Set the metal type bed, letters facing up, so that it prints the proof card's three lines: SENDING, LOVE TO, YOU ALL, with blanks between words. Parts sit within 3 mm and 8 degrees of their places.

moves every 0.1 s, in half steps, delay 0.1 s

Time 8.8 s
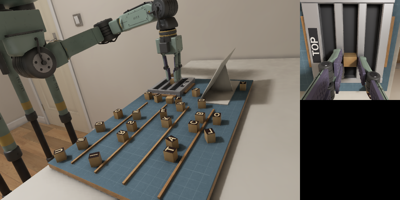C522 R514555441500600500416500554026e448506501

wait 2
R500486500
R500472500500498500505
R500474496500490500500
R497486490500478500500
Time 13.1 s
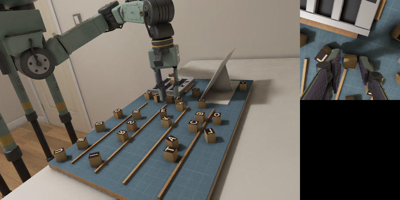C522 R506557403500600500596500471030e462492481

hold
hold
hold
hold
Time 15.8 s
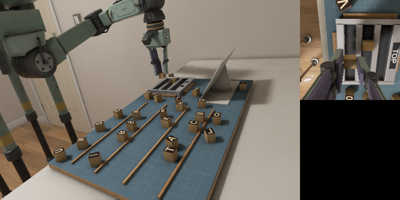C522 R504548442500600500584500446021e440495504

R500524500498500499500
R500514500
R499510502
R500508500
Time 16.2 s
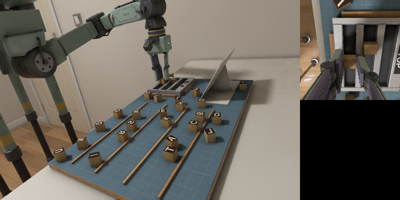C522 R504553442500600499584500446021e440498505

R500508500
hold
hold
hold
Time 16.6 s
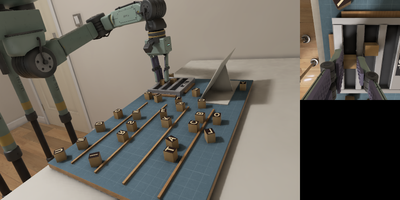C522 R504554442500600499584500446021e440499505

R500500500500500500510
R500500500500500500504
hold
hold
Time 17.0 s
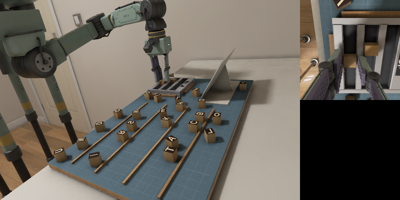C522 R504554442500600499584500446026e440499505

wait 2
R500486500
R499476497500500500505
R496478488
R492490476
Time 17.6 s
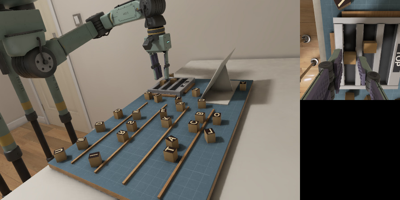C522 R504551441500600499584500446027e440498505

R484496451e517484483
R473500428500498500500
R463500403
R458502389500498500500e550480452
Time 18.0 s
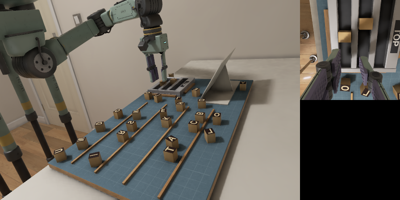C522 R500550429500600499585500447031e444495502

R458502382500498500500e556478442
R455502379500496500500e559478432
R454502376e560480424
R454502376500498500500e559480415
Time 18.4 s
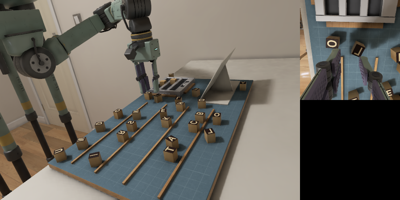C522 R490551404500600500586500448031e455491490

R457502380500498500500e555484409
R458502384
R462502396498498499500e550516416
R468502414498498499500e543528429
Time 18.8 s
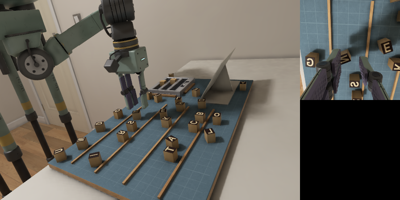C522 R481551379500600501586501449031e467487470

R478502443e526516448
R488500464
R494498483
R498500495
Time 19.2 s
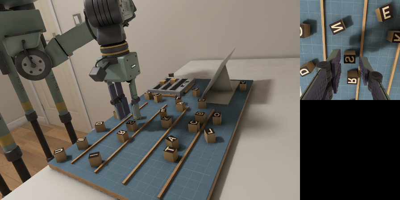C522 R477551368500600501587500450031e473490458

hold
hold
R500510500
R499520502
R499522502
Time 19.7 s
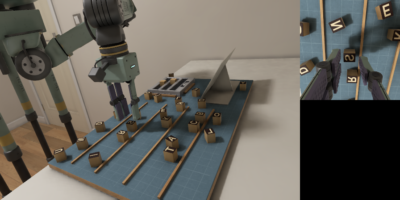C522 R477552368500600500587500450031e474491458

R499518502
R500510500
hold
hold
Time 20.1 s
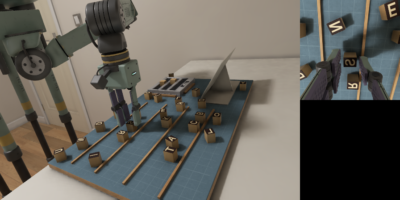C522 R477556368500600500587500450031e474493458

R500500500500500500483
hold
hold
hold
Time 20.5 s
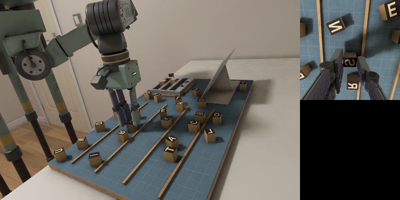C522 R477556368500600500587500450022e474493458

hold
hold
hold
hold
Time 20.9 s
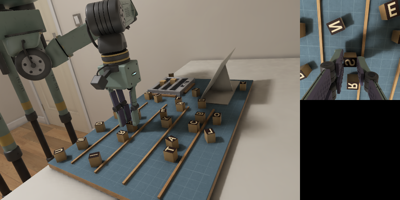C522 R477556368500600500587500450022e474493458

R500484500
R502466501498502499500
R504450506500510500490
R508448514500522500500
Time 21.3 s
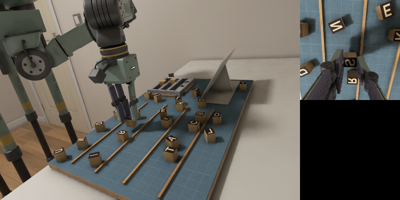C522 R477551368500600500586499449021e474491458

R518464526500544500500e492500523
R526486539500566500500e494520534
R534500551502588501500e497540542
R538502559502602501500e496546545
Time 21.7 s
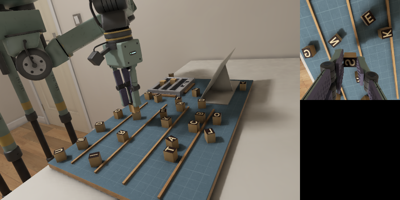C522 R481545374500600499561499421021e472492463

R541502562500610500500e491544548
R541502562500610500500e488542545
R542502565501614498500e487542542
R542502565503614499500e485538539
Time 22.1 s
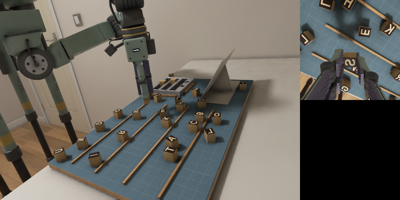C522 R490545387499600499486499401021e470502473

R541502562503612499500e479514539
R539504561503608499500e475500538
R540502560501606498500e479508535
R539502561500608500500e479512533
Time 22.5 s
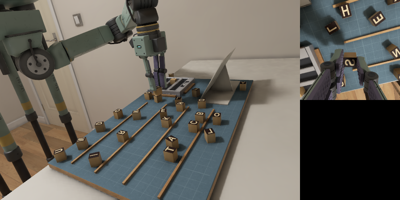C522 R497546399500600499426499433021e466506481

R541502562500608500500e476496531
R539502561501610498500e473474528
R536500554501600498500e469454525
R529500547501584498500e476466519
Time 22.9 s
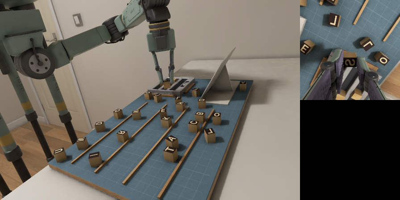C522 R507546414499600499401500516021e461506488

R524500534500562500500e487490512
R516500521500538500500
R507500511500520500500
hold
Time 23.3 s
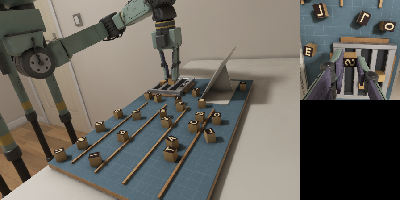C522 R511546420499600499415500552021e458502491

hold
hold
R501514498501500498500
R501524498503500499500
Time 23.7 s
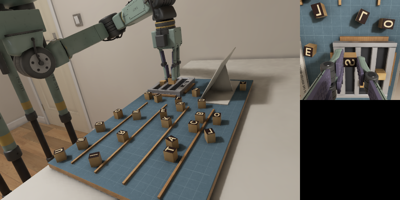C522 R511546420500600499416500554021e458502491

R500528500
R500524500
R500522500
R501520498
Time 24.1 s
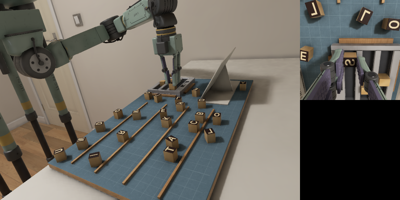C522 R511552420500600500416500554021e458505492

R499512497
R497504497
hold
hold
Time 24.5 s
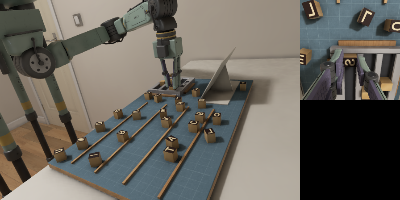C522 R511554420500600500416500554021e458506492

hold
R500502500500500500510
R500502500500500500504
hold
hold
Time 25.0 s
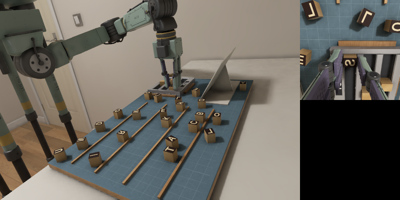C522 R511554420500600500416500554026e458507492

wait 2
R500486500e499486497
R499474497500502500505e500480496
R497476486500510500500
R491488471500524500500
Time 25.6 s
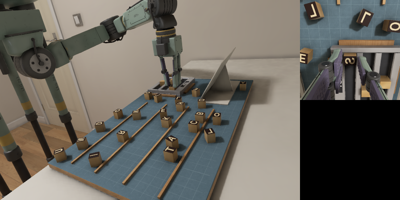C522 R511552420500600500416500554026e458504491

R485498443500546500500
R476502414500568500500e536502456
R469504388500588500500e548500433
R464502374500600500500e553506419
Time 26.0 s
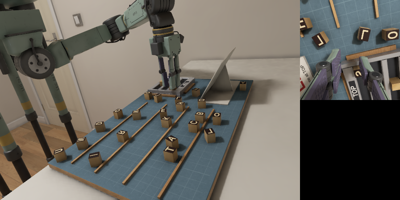C522 R508550408500600500437500578031e463505485

R463502375500598500500e553514415
R471504400500580500500e540512427
R481502431498556499500e524502447
R488502457498534499500
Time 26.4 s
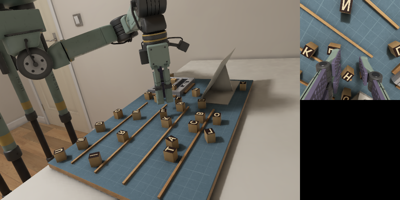C522 R501551386500600500493500600031e474506468

R496500482498516499500
hold
R500500500
hold
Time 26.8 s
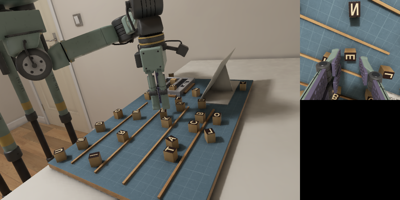C522 R499551378501600500516500599031e475506464

R500502500
R499512502501500503500
R499524502
R500526500
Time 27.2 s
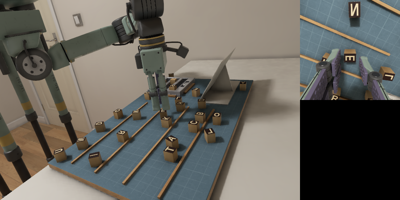C522 R499553378500600500516500599031e476507464

R500518500
R500508500
hold
hold
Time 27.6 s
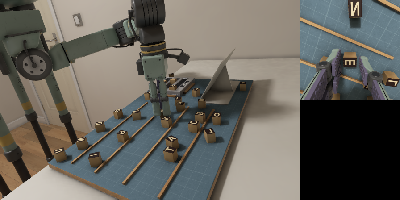C522 R499556378499600500516500599031e476509464

R500500500500500500483
hold
hold
hold
hold
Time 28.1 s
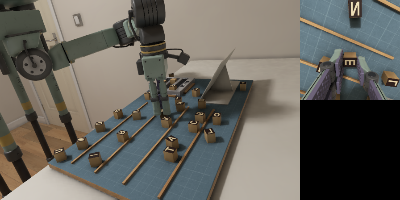C522 R499556378499600500516500599022e476509464

hold
hold
hold
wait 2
R500484500
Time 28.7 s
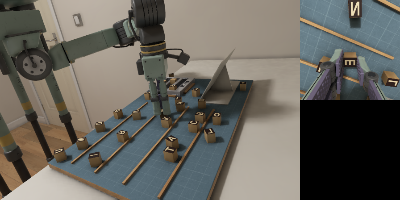C522 R499556378499600500516500599021e476509464

R501466503500498500500
R505450510500492500500e492460505
R508446524500482500500e480436518
R514464548500466500500e473448537
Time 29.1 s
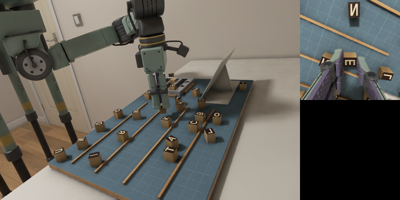C522 R499550379500600500514500599021e475505464

R521486570500450500500e469476555
R528500591500434500500e462490567
R534502609500422500500e456494573
R535502613500420500500e452494572
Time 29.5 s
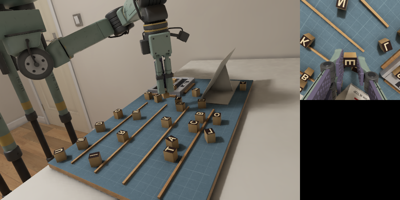C522 R504545393500600500479500598021e468498475

R537504614500418500500e450494567
R532504599500428500500e458494551
R524502579502442501500e468494535
R518500556502460501500e476494523
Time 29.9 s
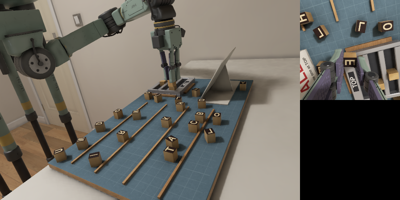C522 R511546416500600499429501570021e458497489

R512502536502474501500
hold
R502500505
R500498500501500498500
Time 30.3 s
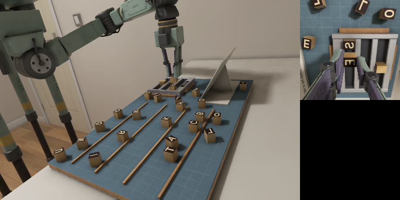C522 R513546424499600500416500554021e455497492

hold
hold
R501514498
R501528498497500501500
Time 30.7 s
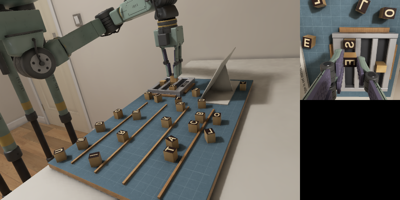C522 R513546424500600500416500554021e455496492

R501530498
R500522500
R498518499
R499516497
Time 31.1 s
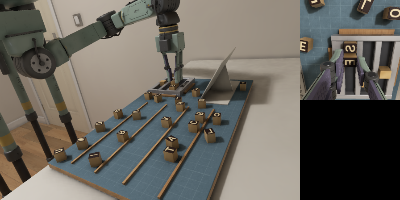C522 R514551424500600499416500554021e455500493

hold
R499504497
R499500497
hold
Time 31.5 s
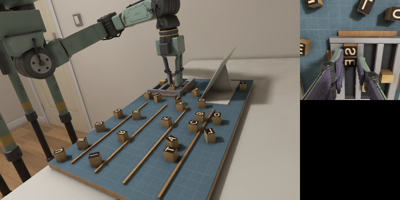C522 R513553423500600499416500554021e456501493

hold
R500500500500500500510
R500500500500500500504e498492499
hold
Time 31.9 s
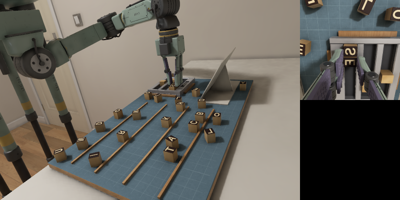C522 R513553423500600499416500554023e456501493

hold
R500500500
hold
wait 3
R500488500
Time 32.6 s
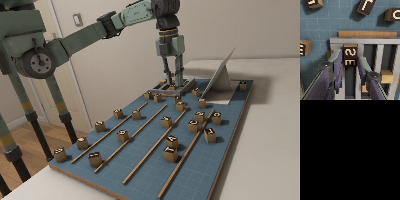C522 R513553423500600499416500554026e456500493

R499478497500500500505
R493482491500498500500
R482494479500494500500
R466500460500486500500
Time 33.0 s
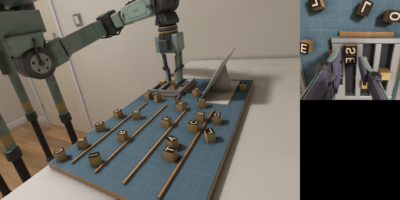C522 R513550423500600499415500553031e456499492

R448502438500480500500e511482483
R434502420502474501500e516474474
R419502406502470501500e523472462
R415502400500468500500e526472452
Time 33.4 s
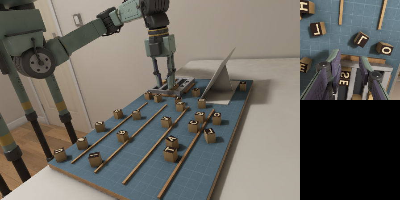C522 R503550411500600500409500541031e458495489

R417502401500470500500e528470446
R426502411499472502500e531480445
R439502428499476502500e534510453
R459502451497484501500e528520465
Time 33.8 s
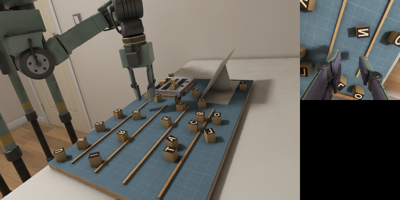C522 R486551390500600501402500520031e464490478

R473502469498490499500e517512478
R488500485
hold
R500500500499500502500
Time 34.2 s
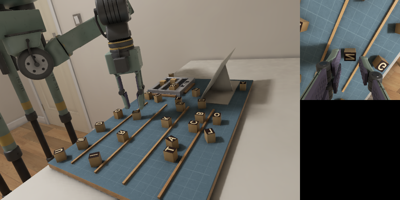C522 R479551383501600500401501511031e468492472

hold
hold
R502510501
R502522501
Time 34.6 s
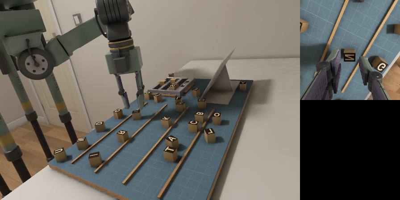C522 R479551383500600500401500511031e468492472

R500524500
R498518499
hold
hold
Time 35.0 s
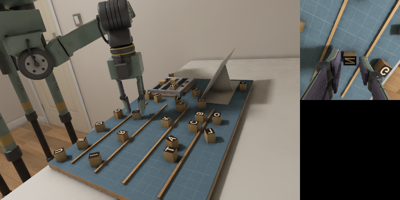C522 R479555383500600500401500512031e469494473

hold
R502500501500500500483
hold
hold
hold
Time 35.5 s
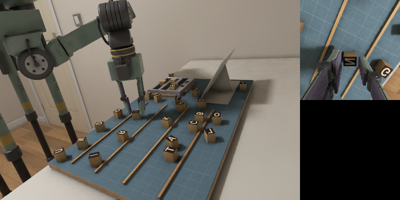C522 R479556383500600500401500512025e469495473

hold
hold
hold
hold
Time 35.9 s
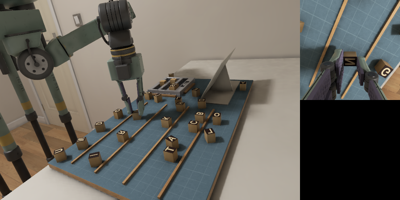C522 R479556383500600500401500512022e469495473

hold
hold
R500484500
R500466500
R506450507500502500500e490476505
